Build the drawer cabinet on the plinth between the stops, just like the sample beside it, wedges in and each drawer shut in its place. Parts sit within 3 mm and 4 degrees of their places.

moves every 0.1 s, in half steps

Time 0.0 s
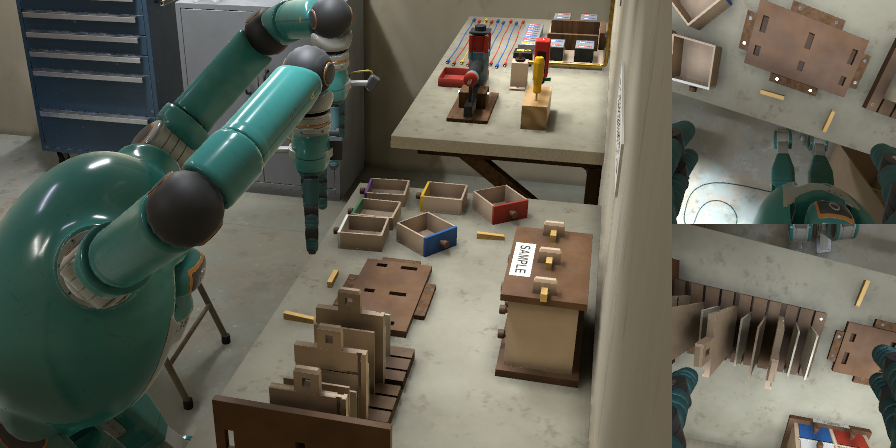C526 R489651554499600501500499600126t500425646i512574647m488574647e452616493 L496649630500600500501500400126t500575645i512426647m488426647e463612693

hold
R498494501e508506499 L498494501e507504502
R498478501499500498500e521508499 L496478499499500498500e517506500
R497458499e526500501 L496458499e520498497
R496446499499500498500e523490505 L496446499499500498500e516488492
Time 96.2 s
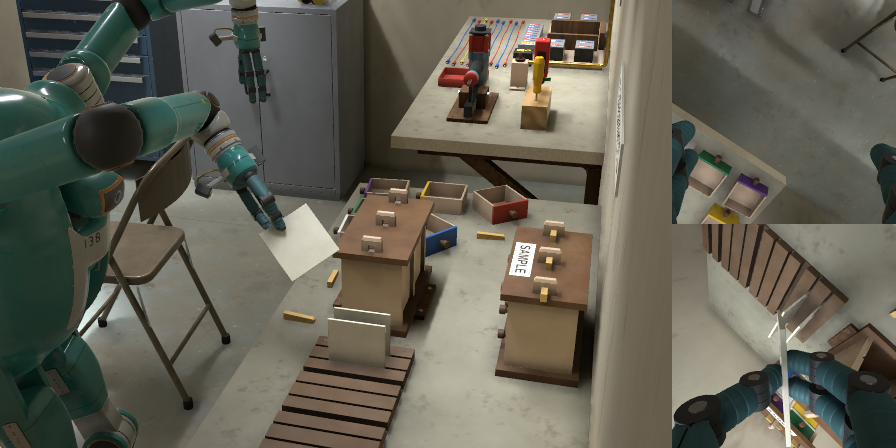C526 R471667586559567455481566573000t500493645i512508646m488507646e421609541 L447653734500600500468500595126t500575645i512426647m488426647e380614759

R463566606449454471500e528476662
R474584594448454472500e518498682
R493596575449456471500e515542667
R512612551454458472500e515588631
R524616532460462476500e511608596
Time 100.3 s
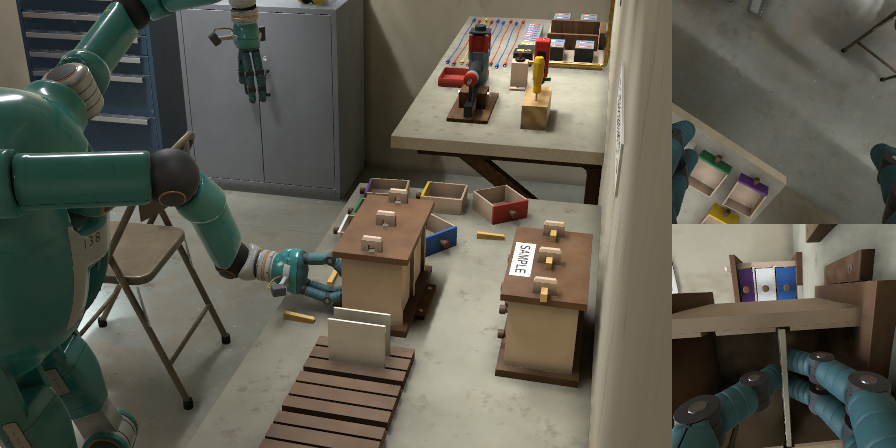C526 R502708607596507472493600501000t500493645i512507646m488507646e430643582 L447653734500600500468500595126t500575645i512426647m488426647e380614759

R501500502501500504500t500520489i500484492m500483492
R501500502502500506500t500507497i500494498m500494498e503498484
R501498502503500508500t500499500i500501500m500501500e505500477
R500500500503500508500t500498500i500502500m500502500e503498480
Rt500497500i500503500m500503500e500498489
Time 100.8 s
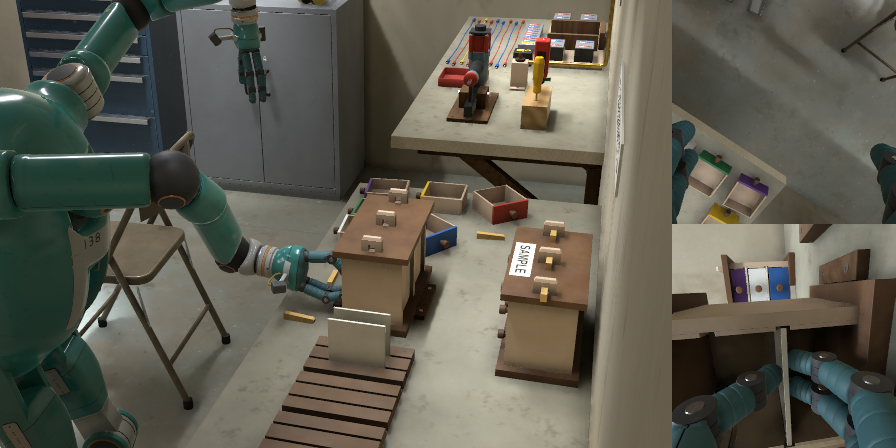C526 R502708607595512472488599503003t500490645i512510646m488510647e431643579 L447653734500600500468500595126t500575645i512426647m488426647e380614759

R500500500501500502500t500496499i500503499m500504499
R494500502
R489500504t500497500i500502500
R477500506
R469500509i500501501m500501501
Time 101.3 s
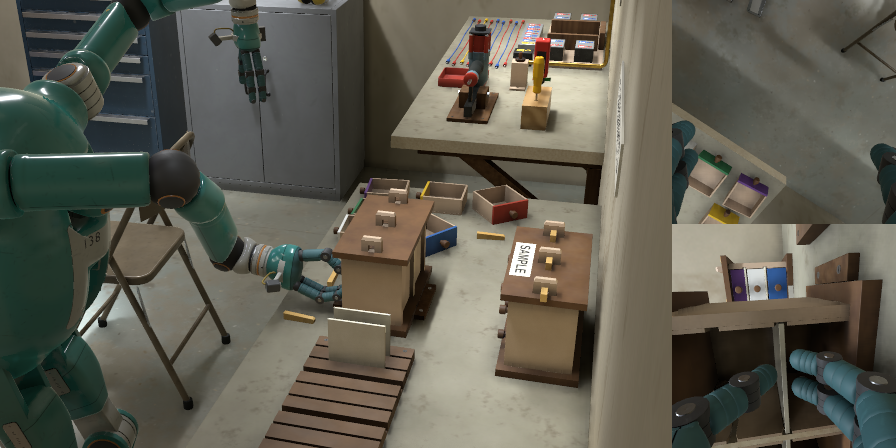C526 R499708608595513472487599503010t500486645i512513646m488513646e430642578 L447653734500600500468500595126t500575645i512426647m488426647e380614759

R469496509t500499501i500501501
R473494507
hold
R496500501
R500500500
hold
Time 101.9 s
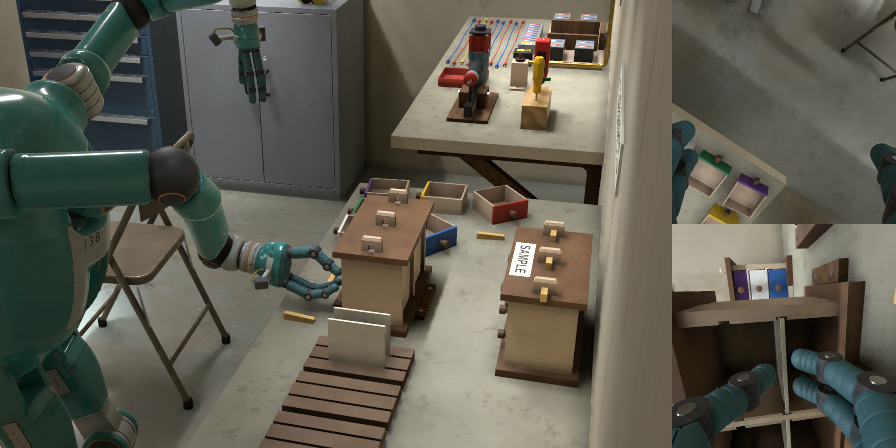C526 R494707609595513472487599503012t500485646i512514647m488514647e430641579 L447653734500600500468500595126t500575645i512426647m488426647e380614759

R497496499503502501500
R485482488513510506500
R472462474524522513500
R461442456537534521500
R458434441550544527500
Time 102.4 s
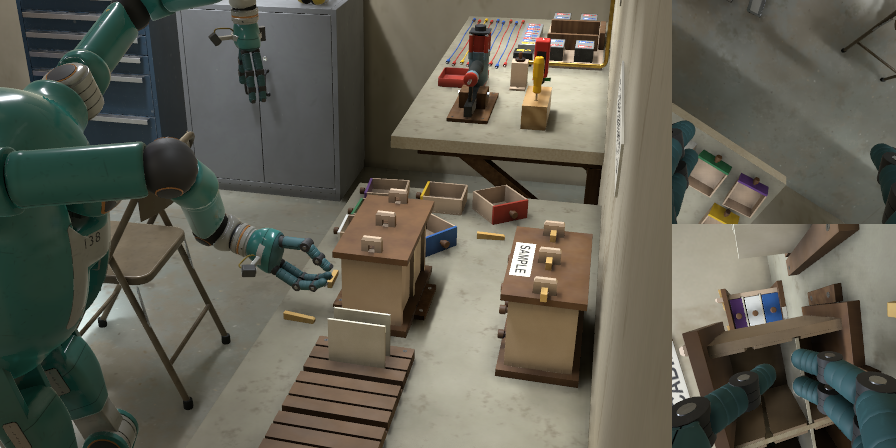C526 R490702605590524464482597517012t500485646i512514647m488514647e431634571 L447653734500600500468500595126t500575645i512426647m488426647e380614759

R470432428555550529500
R483438417556550531500e479448393
R501448406558550531500e471458389
R518456402558552531500
R532468404556552531500
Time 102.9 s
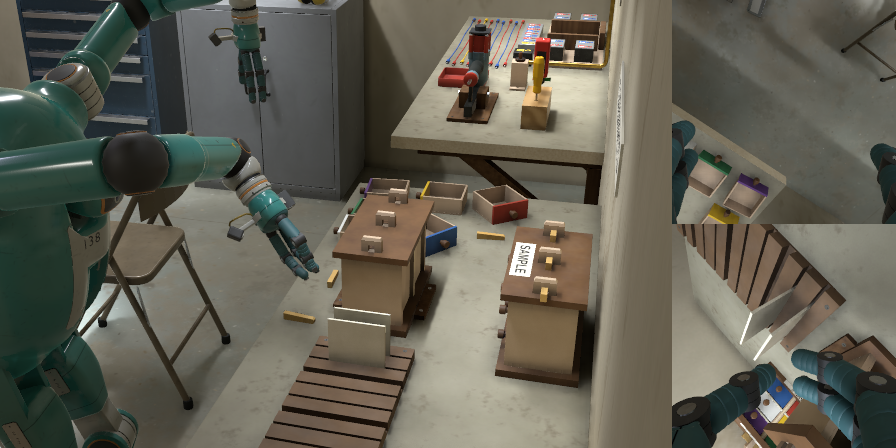C526 R485686580552572454481562576012t500485646i512514647m488514647e425621542 L447653734500600500468500595126t500575645i512426647m488426647e380614759

R538476410556550531500
R543494423556550531500
R546506437555548529500
R543516455547542524500
R540520469539534520500
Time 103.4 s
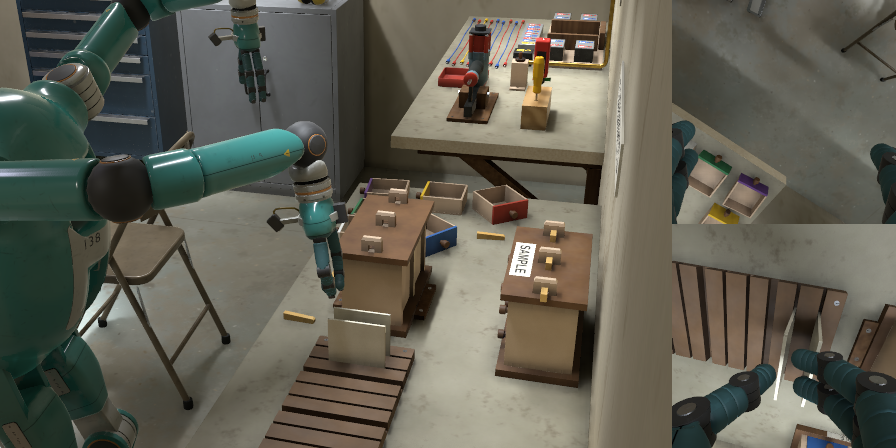C526 R495686561512598484511515598012t500485646i512514647m488514647e423628534 L447653734500600500468500595126t500575645i512426647m488426647e380614759

R536524477534530518500
R527532482524522513500
R519534487515514507500
R510522492508508504500
hold
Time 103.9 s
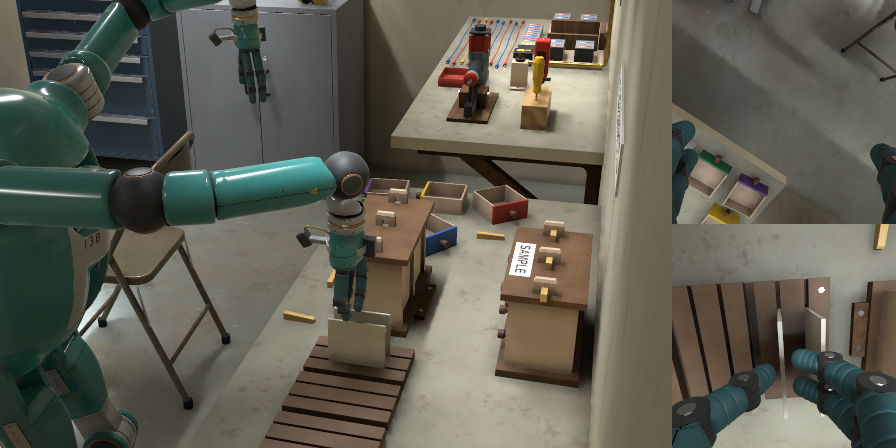C526 R501693557500600504529496596012t500485646i512514647m488514647e427635542 L447653734500600500468500595126t500575645i512426647m488426647e380614759

hold
hold
R500514500499500498500
R500526500
R499530498
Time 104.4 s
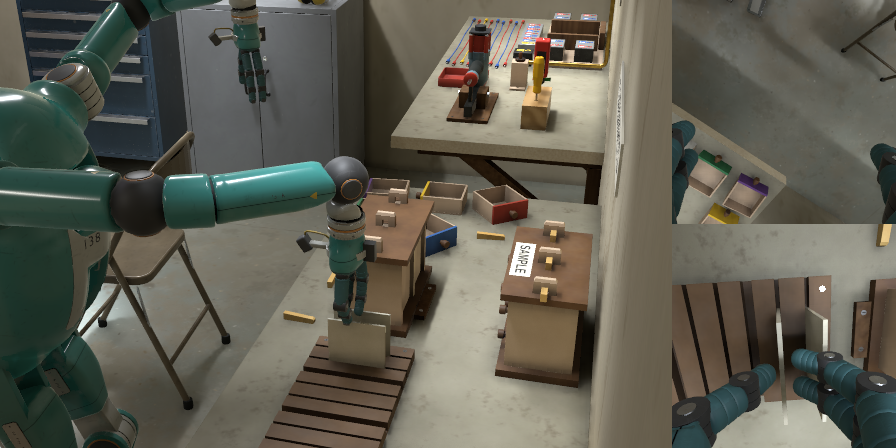C526 R501696558501600504529496596012t500485646i512514647m488514647e427637542 L447653734500600500468500595126t500575645i512426647m488426647e380614759

R500526500t500505500i500495500m500495500
R500518500m500494500
R500510500t500506500i500494500m500494500
R500504500t500506500i500494500m500494500
Rt500501499i500499499m500498499
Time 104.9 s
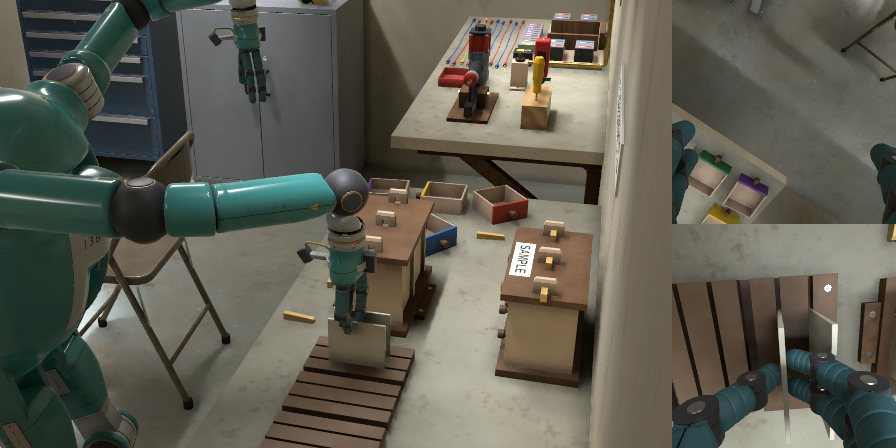C526 R501700557501600503529496596001t500491646i512509647m488509647e427639541 L447653734500600500468500595126t500575645i512426647m488426647e380614759

Rt500511494i500491495m500491495
Rt500521487i500484491m500483491
R500496500t500528482i500479488m500478488
R498476501t500527483i500479489m500479489
R494458500t500526484
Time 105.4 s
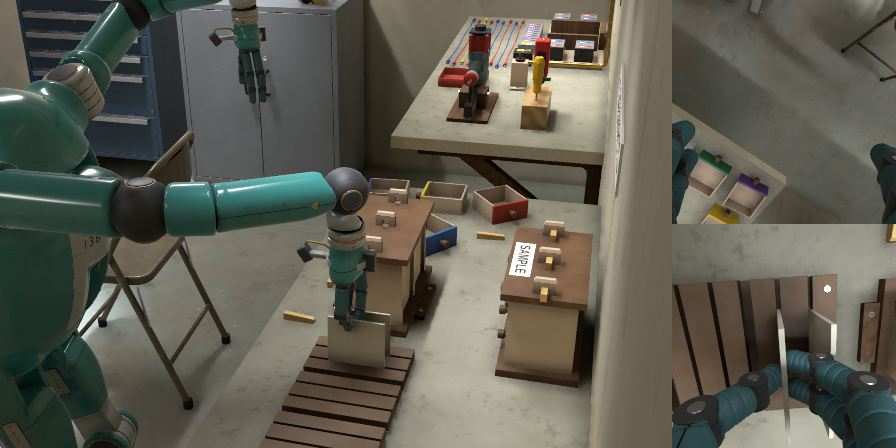C526 R501698558501600503529496596000t500492644i512507646m488507646e427638541 L447653734500600500468500595126t500575645i512426647m488426647e380614759

R475458496501502497500e477468453
R452470491504504494500
R431478491506506492500
R418484491505508490500
R414486503506510487500
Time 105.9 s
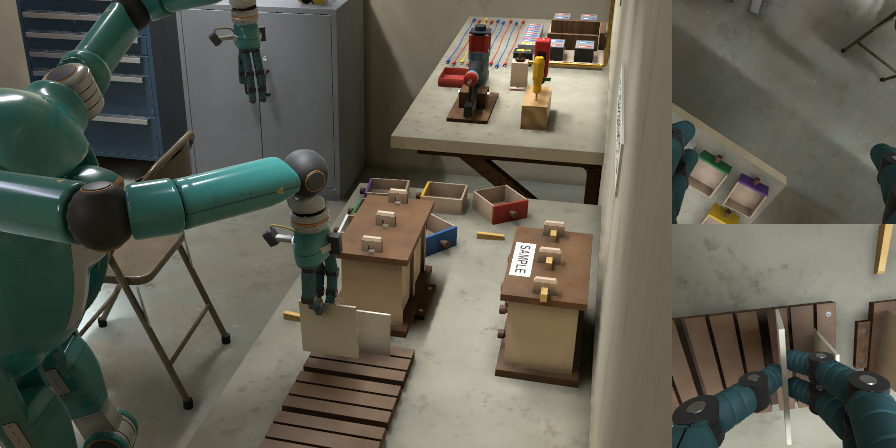C526 R487690556508600506533492594000t500492644i512507646m488507646e416632520 L447653734500600500468500595126t500575645i512426647m488426647e380614759

R415492528510516481500
R422498555513520476500e439488441
R436508584516526469500e463494467
R453516608519528464500e490506491
R468524620520530465500
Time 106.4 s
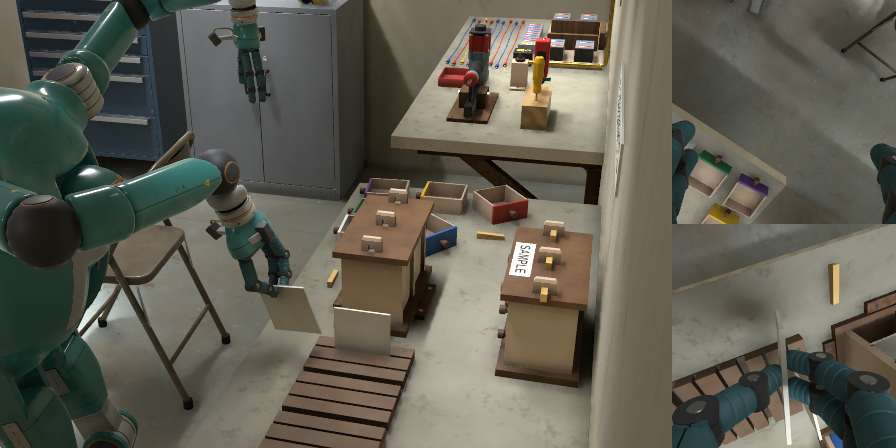C526 R470690573536593513546471584000t500492644i512507646m488507646e403630507 L447653734500600500468500595126t500575645i512426647m488426647e380614759

R482522623520530465500
R488524623519528464500
R490522622519528464500
R492522622521530463500
R494522621520530461500
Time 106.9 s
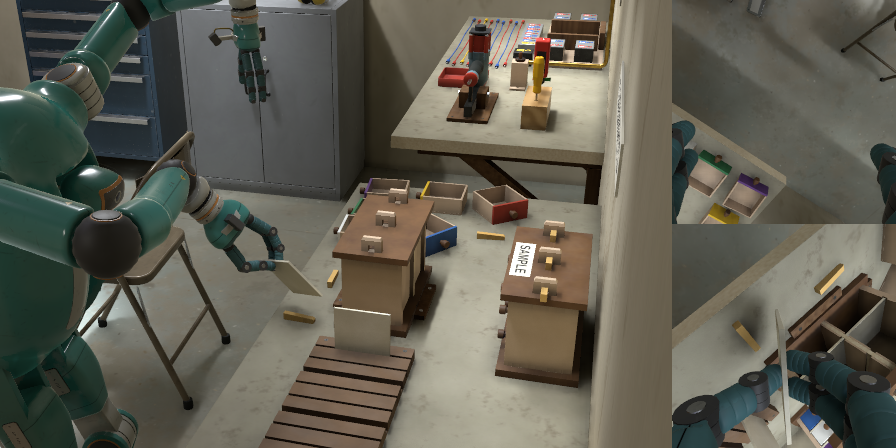C526 R467696607567573513551442563000t500492644i512507646m488507646e420645525 L447653734500600500468500595126t500575645i512426647m488426647e380614759

R497520624519532459500e555580642
R503520622523536456500e538578661
R512518617525540451500e517578668
R520514605526542446500e497574665
R534504579527542444500e479558645
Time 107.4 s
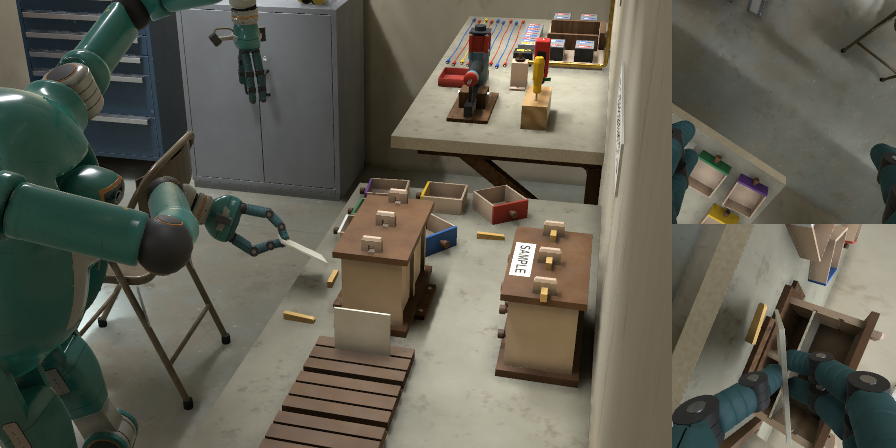C526 R469701638593536495536412531000t500492644i512507646m488507646e427667568 L447653734500600500468500595126t500575645i512426647m488426647e380614759

R544496552527542446500e471542621
R551492531525538451500
R553494517520536455500
R551492505515528465500
R545494497511518477500
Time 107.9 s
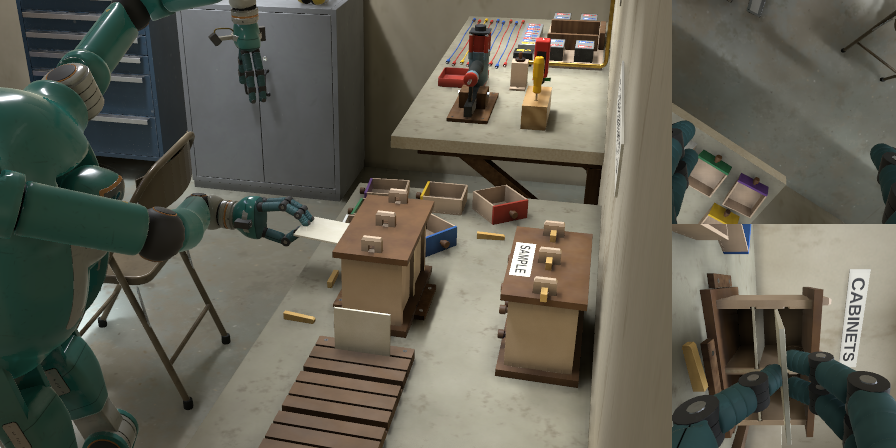C526 R481698646594498466500400505000t500493644i512507646m488507646e418675596 L447653734500600500468500595126t500575645i512426647m488426647e380614759

R533496492506508487500
R515500495
R506502498500500500500i500480490m500478488
hold
hold
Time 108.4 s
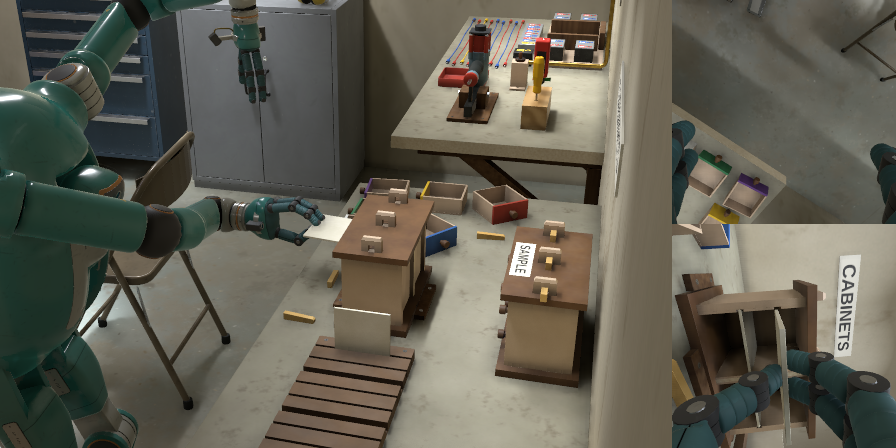C526 R485698645592494462494400502000t500493644i512507646m488507646e416676599 L447653734500600500468500595126t500575645i512426647m488426647e380614759

hold
R504500499497500499500
R508500497495502498500
R510498499
R510500499
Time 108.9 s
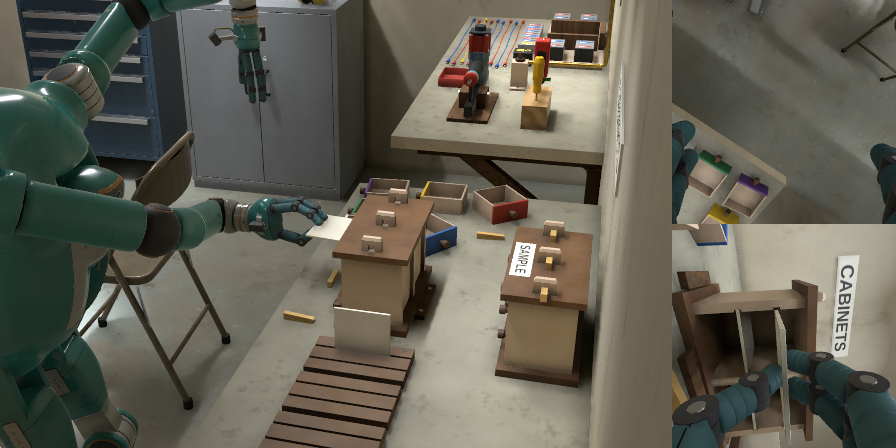C526 R487697645592492461493400505000t500493644i512507646m488507646e416676600 L447653734500600500468500595126t500575645i512426647m488426647e380614759

R511500500
R508500504
R508500504
R508500499
R509500495500496500500
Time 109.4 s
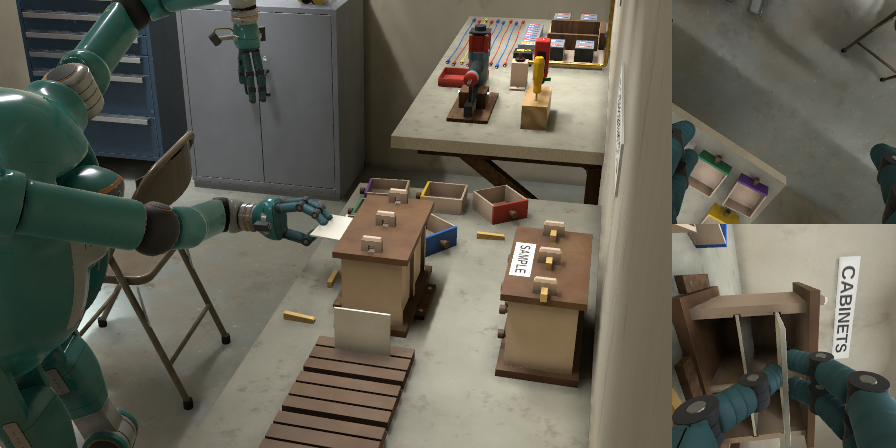C526 R489698645592492462493400505000t500493644i512507646m488507646e415676601 L447653734500600500468500595126t500575645i512426647m488426647e380614759

R507500489500494500500
R504500488500492500500
R503500490
hold
hold
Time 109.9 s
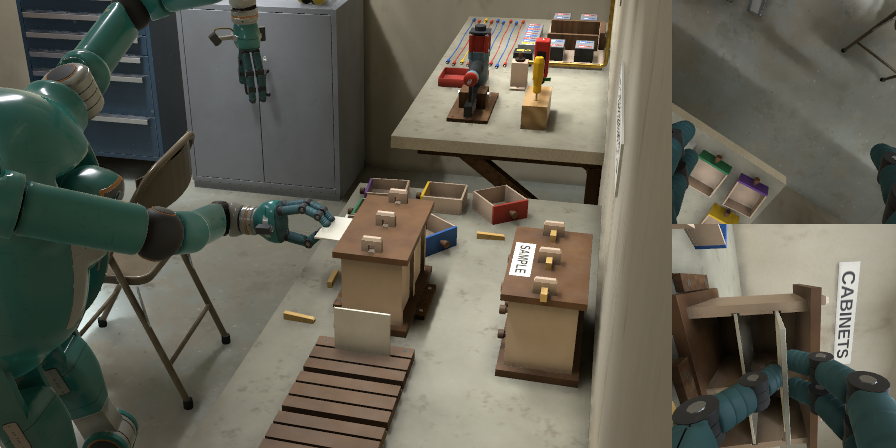C526 R490698643594492466493400504000t500493644i512507646m488507646e418675596 L447653734500600500468500595126t500575645i512426647m488426647e380614759

R502500499500498500500
R516500492500496500500e507492491
R534500484499494498500e510488486
R546500481
R551500482500496500500
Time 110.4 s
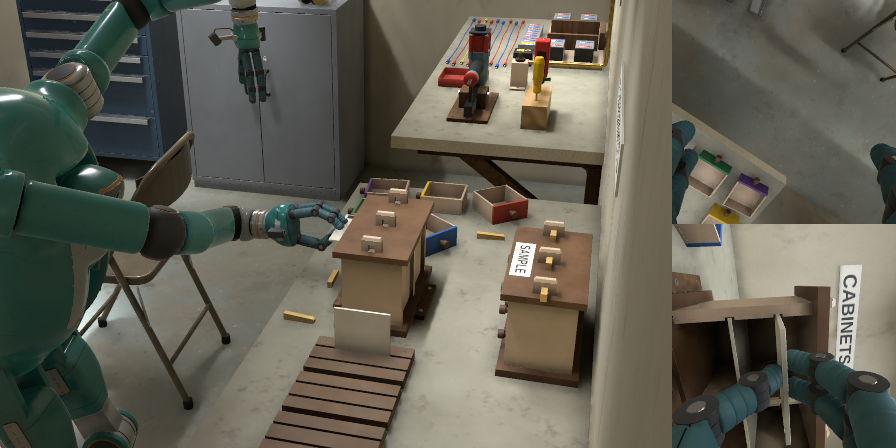C526 R498698640595491469492400504000t500493644i512507646m488507646e419674593 L447653734500600500468500595126t500575645i512426647m488426647e380614759

R552500486
R552498486
R545498488
R538500489
R523500494
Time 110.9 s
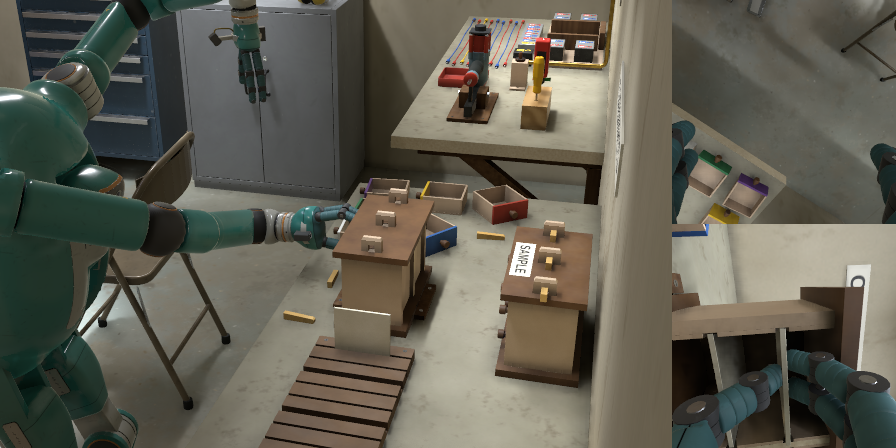C526 R510698636595491470492400504000t500493644i512507646m488507646e419673595 L447653734500600500468500595126t500575645i512426647m488426647e380614759

hold
hold
hold
R500502500497500492500t500519489i500484492m500483491
R500504500495500485500t500507497i500494498m500494498
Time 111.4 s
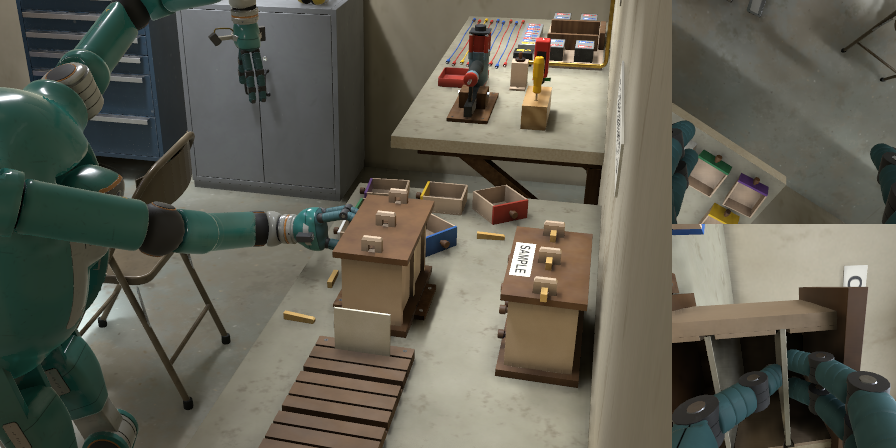C526 R511698636595488470489401506000t500492644i512507646m488507646e418674596 L447653734500600500468500595126t500575645i512426647m488426647e380614759

R501506502496500482500t500499500i500501500m500501500
R501504502497500484500t500498500i500502500m500502500
R500504500497500491500t500497500i500503500m500503500
R500502500t500497500i500503500m500503500
R494500502i500502499m500502499
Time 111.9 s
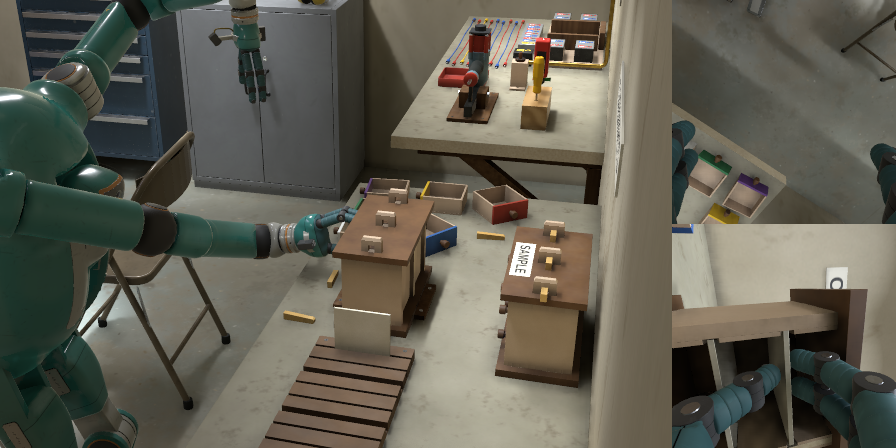C526 R510698637593478471479402508006t500488645i512512647m488512647e413677603 L447653734500600500468500595126t500575645i512426647m488426647e380614759

R486500503
R476500504t500498500i500501500m500502500
R471500508i500502501
R471500508t500498501
R473500507
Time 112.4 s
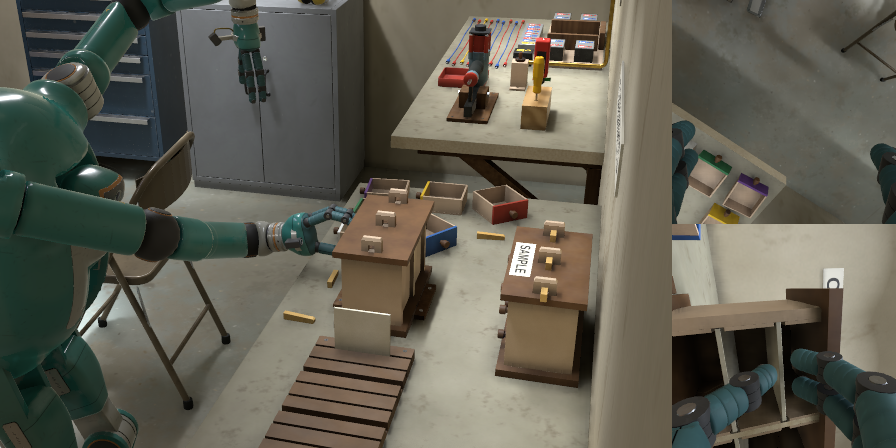C526 R504698638593478471480402508011t500486645i512513647m488513646e416677598 L447653734500600500468500595126t500575645i512426647m488426647e380614759

R484500503
hold
R500500500
hold
R497498499t500499500i500501500m500502500e506492498
R491492493496496508500
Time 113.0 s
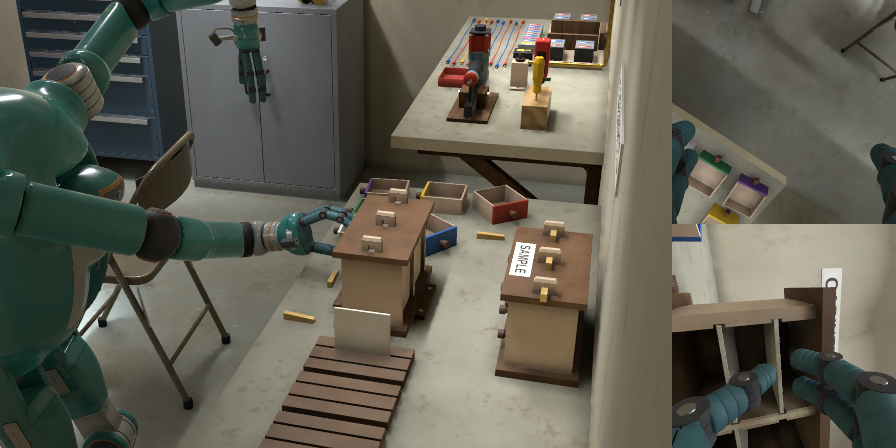C526 R502698639593478471480402509012t500485646i512514647m488514646e416677597 L447653734500600500468500595126t500575645i512426647m488426647e380614759

R484484484491490516500i500501500m500501500
R479478476490486520500
R474472469488484526500
R471466461485482529500
R472464457484478531500e526434395
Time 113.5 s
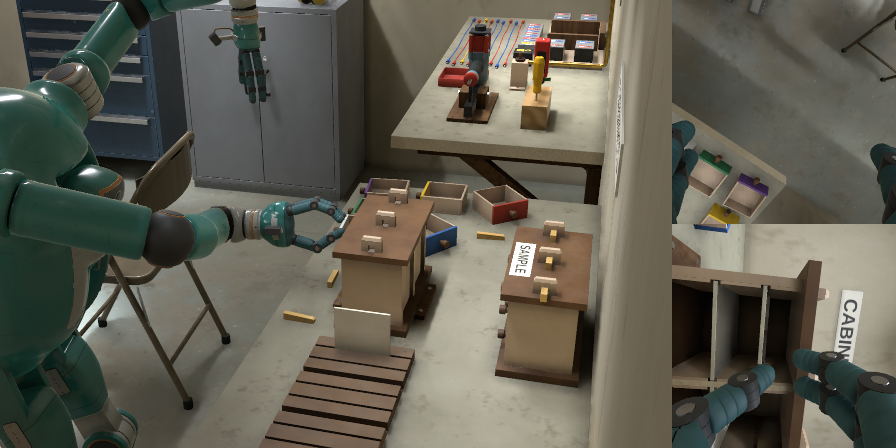C526 R496691631599499487501402519013t500484646i512515647m488515646e427666573 L447653734500600500468500595126t500575645i512426647m488426647e380614759

R473460448481476536500e519420385
R473450429476470545500e504398363
R473446412472466552500e482380347
R479440399469464556500e455366348
R484448400471464555500e434368368
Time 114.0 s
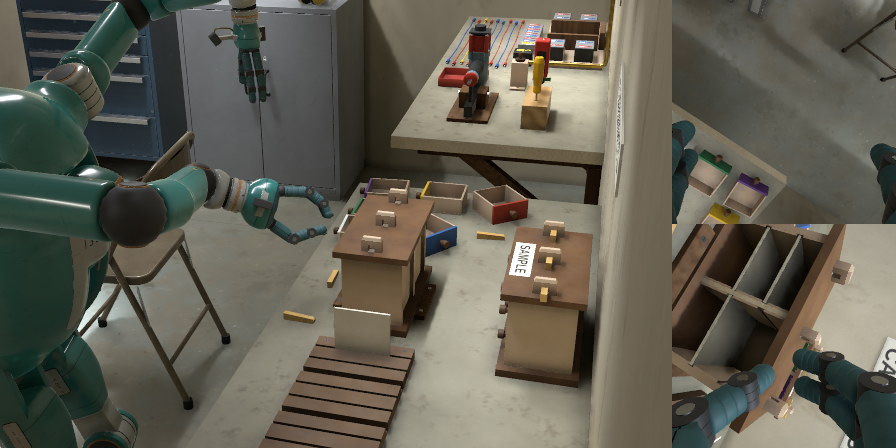C526 R489679609590542511533418547013t500484646i512515647m488515646e425638536 L447653734500600500468500595126t500575645i512426647m488426647e380614759

R491460410474466552500
R501472419477470549500
R509484425476472547500
R517496428478472546500
R523504433478470546500
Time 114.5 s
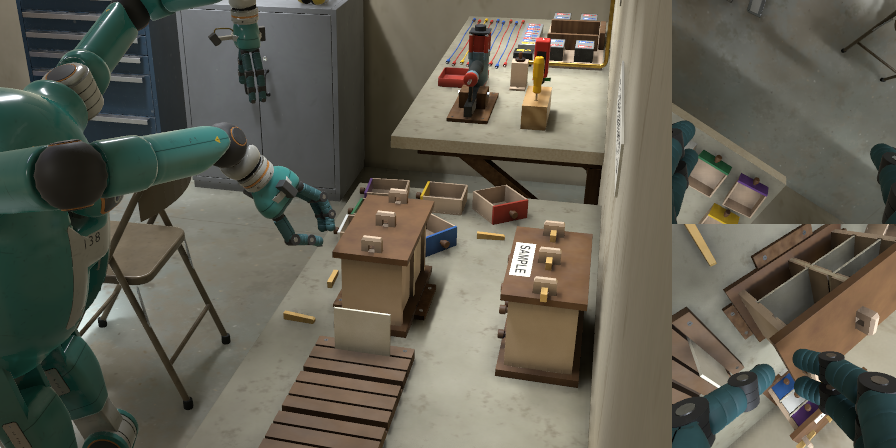C526 R490674589562576518546446571013t500484646i512515647m488515646e410615519 L447653734500600500468500595126t500575645i512426647m488426647e380614759

R529518437476470547500
R535532443476470545500
R538542446477470544500
R535538456481474536500
R530532464485480529500
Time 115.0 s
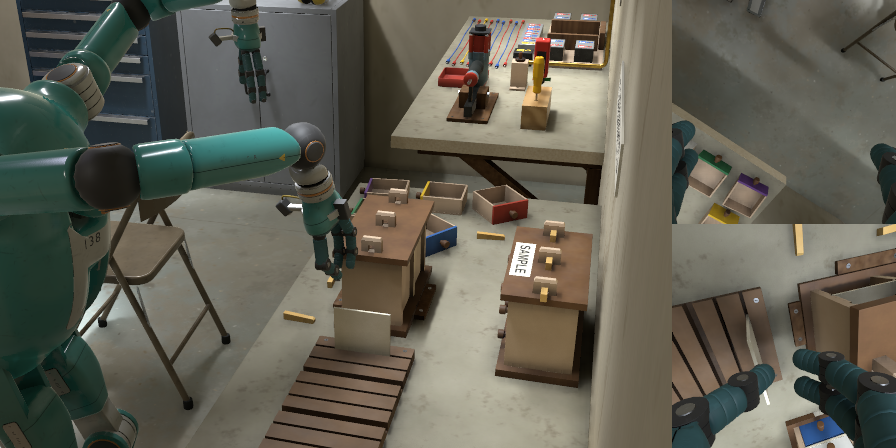C526 R499684573520597512538482591013t500484646i512515647m488515646e420621530 L447653734500600500468500595126t500575645i512426647m488426647e380614759

R529528468485484524500
R527530469485484524500
R521534476490486519500
R515538482491492512500
R509528488496496506500
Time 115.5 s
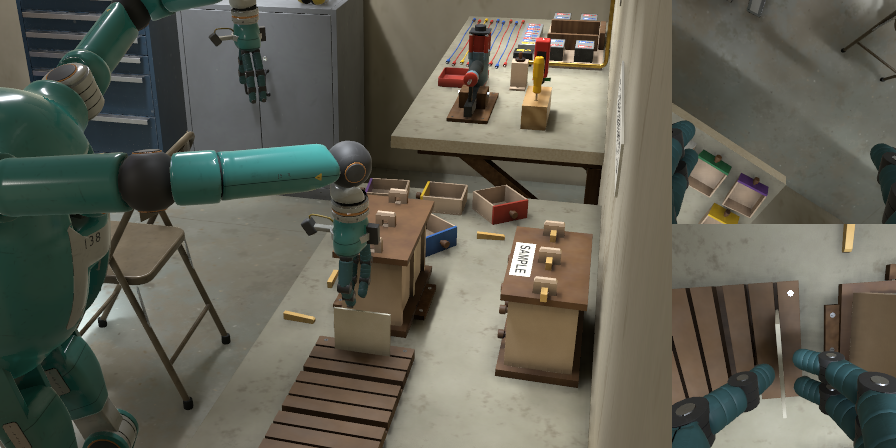C526 R503693567501600504529496596013t500484646i512515647m488515646e429631549 L447653734500600500468500595126t500575645i512426647m488426647e380614759

hold
hold
hold
R502514499
R502526499
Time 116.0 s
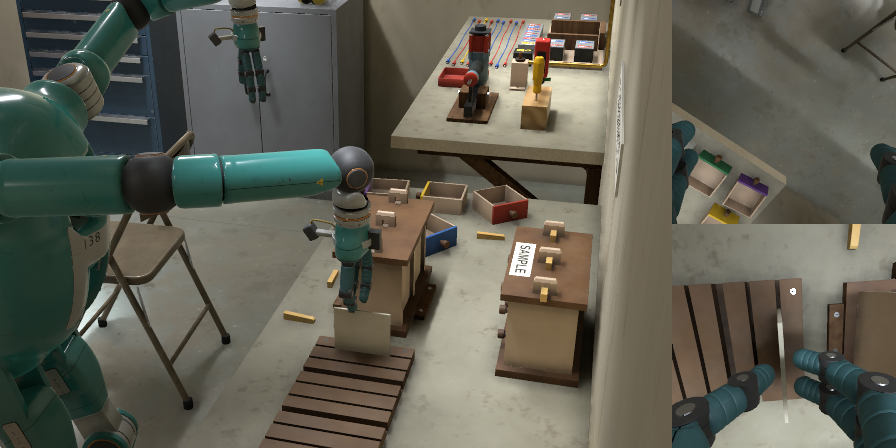C526 R503695566501600504528496596013t500484646i512515647m488515646e429633551 L447653734500600500468500595126t500575645i512426647m488426647e380614759

R500532500
R502526499499500498500t500505500i500496500m500496500
R500518500t500506500i500495500
R500510500t500506500i500495500m500495500
Rt500506500i500494500m500495500
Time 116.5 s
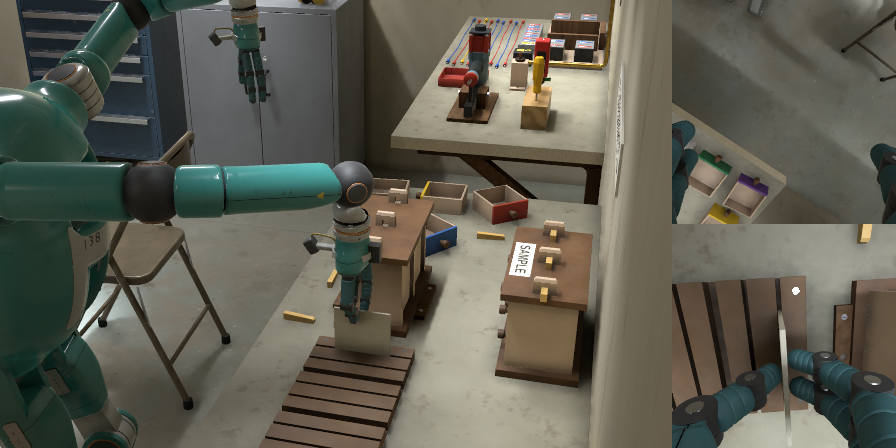C526 R503700566501600503528496596003t500490646i512510647m488511646e429636550 L447653734500600500468500595126t500575645i512426647m488426647e380614759

Rt500505500i500495500m500495500
Rt500501499i500499499m500499500
Rt500511494i500491496m500492497
Rt500522487i500483491m500484492
Rt500528482i500478488m500478488
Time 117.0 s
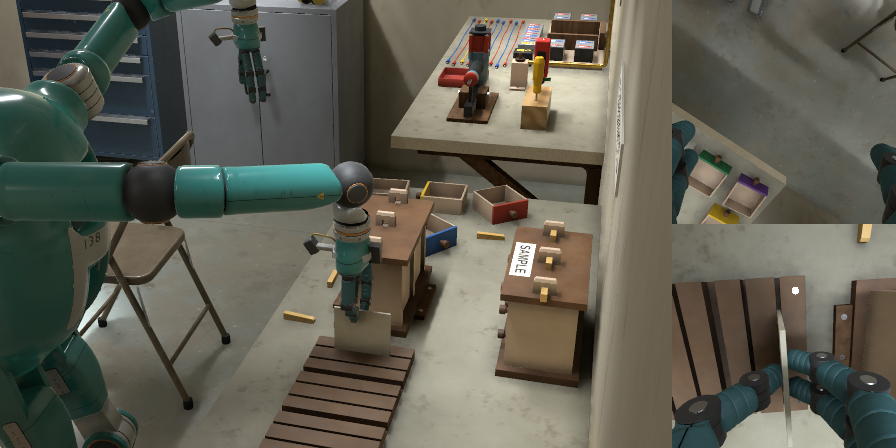C526 R504700566501600503528496596000t500493645i512508646m488508646e429636551 L447653734500600500468500595126t500575645i512426647m488426647e380614759

R500496500
R497476499
R496458499501502497500i500478489
R487464500506508492500e481460445
R477480500510512486500e468462416
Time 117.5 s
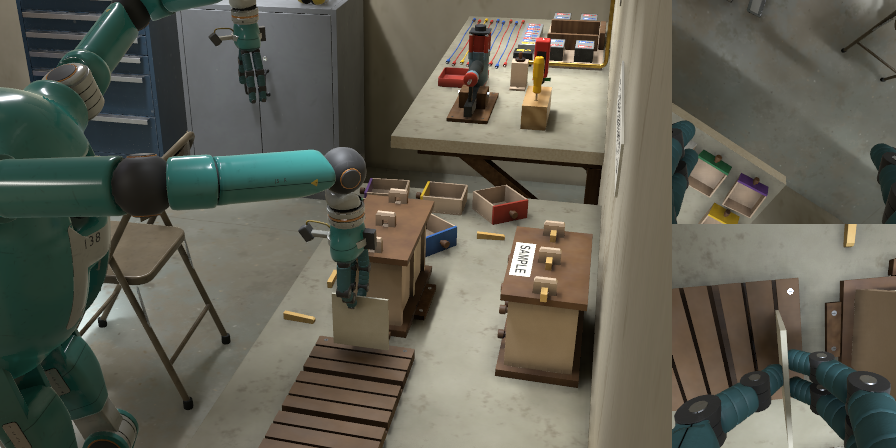C526 R503694566505600505531494595000t500493645i512508646m488508646e428631545 L447653734500600500468500595126t500575645i512426647m488426647e380614759

R470490500510514481500
R467490503513516478500
R458494508517520475500
R453496510519522470500
R449498512521524469500
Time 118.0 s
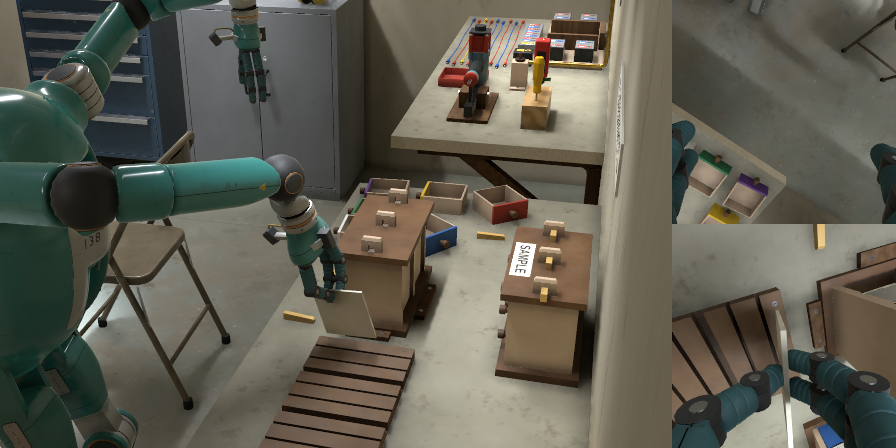C526 R493691568533593515544471585000t500493645i512508646m488508646e414623520 L447653734500600500468500595126t500575645i512426647m488426647e380614759

R449502518521526469500
R451506528520526467500
R451508536522526467500
R452508545522526467500
R455512552520526467500
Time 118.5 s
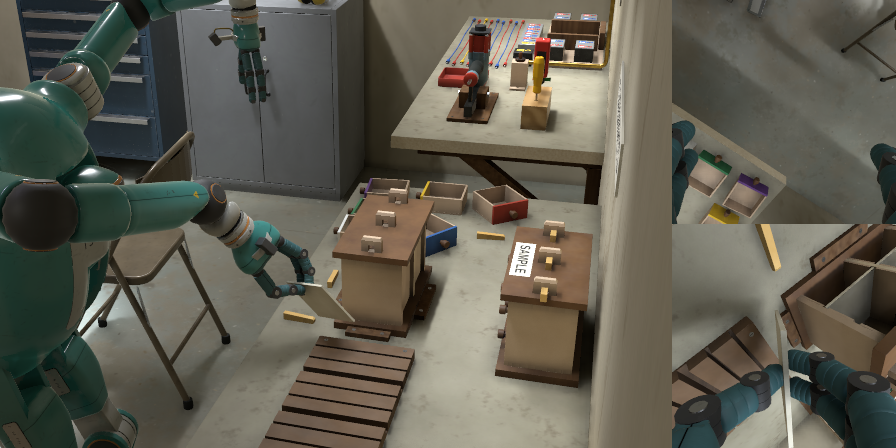C526 R480693577564575520548442565000t500493645i512508646m488508646e402624507 L447653734500600500468500595126t500575645i512426647m488426647e380614759

R461512556521526465500e510582492
R462512560521526463500e520616503
R462514573525532457500e538636535
R465514587529536451500e554648574
R474514594534540446500e557658613
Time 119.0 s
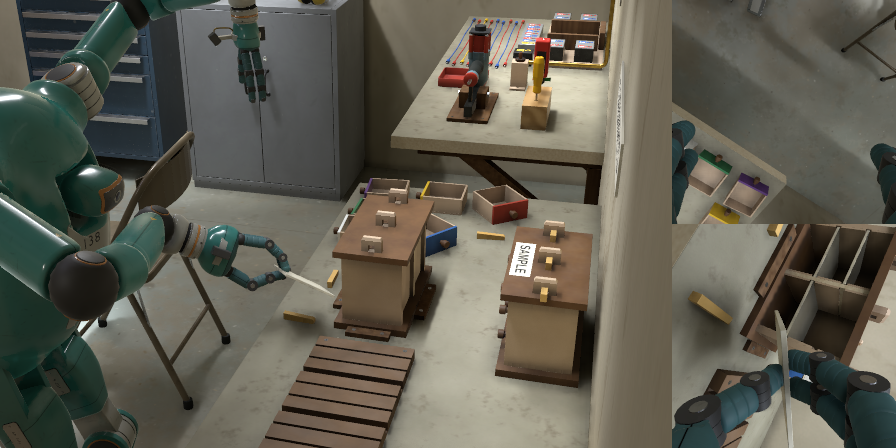C526 R470696597591541510535413536000t500493645i512508646m488508646e410654514 L447653734500600500468500595126t500575645i512426647m488426647e380614759

R487516596535544443500e548658646
R507510591533544444500e532630661
R525508582532542446500t500526484i500478488e511600655
R534504560523532458500e492576620
R537502533514518474500e482552570
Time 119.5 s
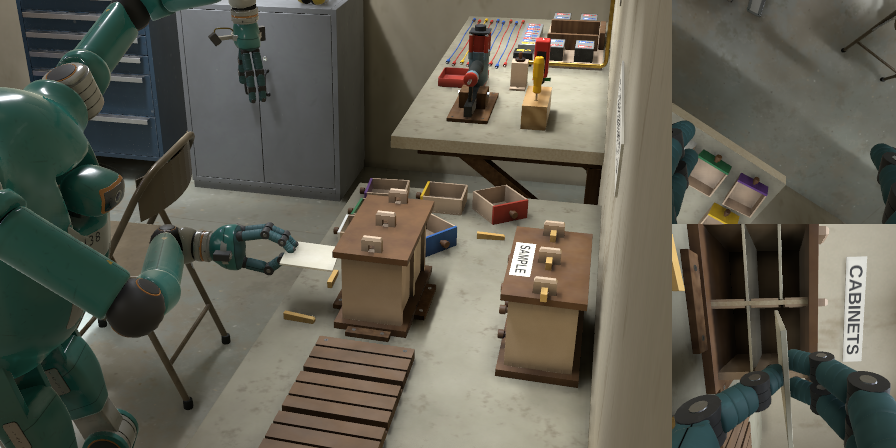C526 R475697616598498481499400503000t500493645i512508646m488508646e416687552 L447653734500600500468500595126t500575645i512426647m488426647e380614759

R528502513506508487500e488528532
hold
hold
hold
R502500499499500498500
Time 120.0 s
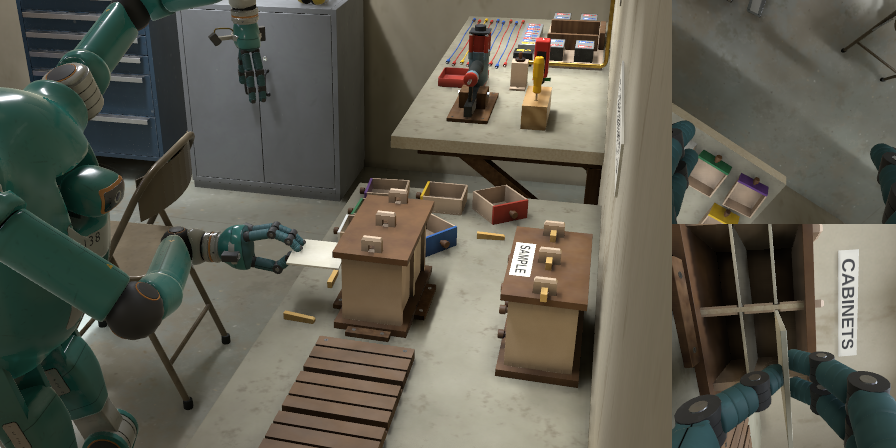C526 R477697617598495478495400502000t500493645i512508646m488508646e415690556 L447653734500600500468500595126t500575645i512426647m488426647e380614759

R506502500499502496500
R511504500498502494500
R513504500498502494500
R510502499
R507500495
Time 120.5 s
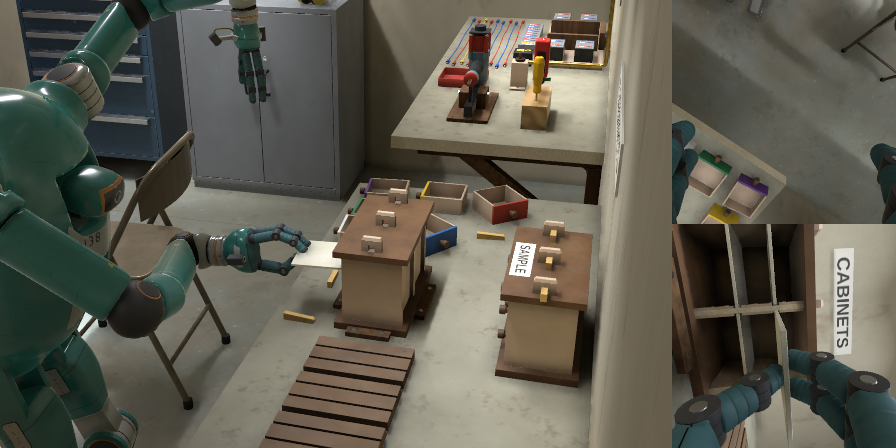C526 R479698617597491477491400503000t500493645i512508646m488508646e415690557 L447653734500600500468500595126t500575645i512426647m488426647e380614759

R506500492
R506500494
R508500497t500525485m500478488
R511500500500504500500
R511500502500506500500
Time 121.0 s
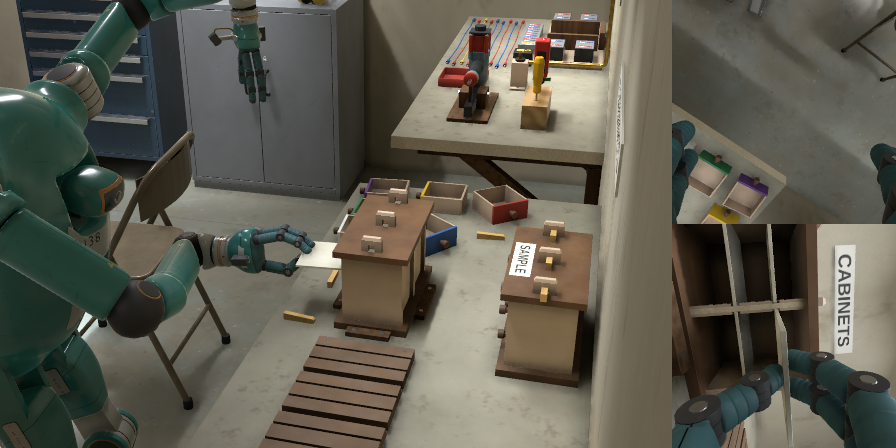C526 R482698616596491475491400503000t500493645i512508646m488508646e415690557 L447653734500600500468500595126t500575645i512426647m488426647e380614759

R511500507498508501500
R508500506
R503498503500502500500
hold
hold
hold
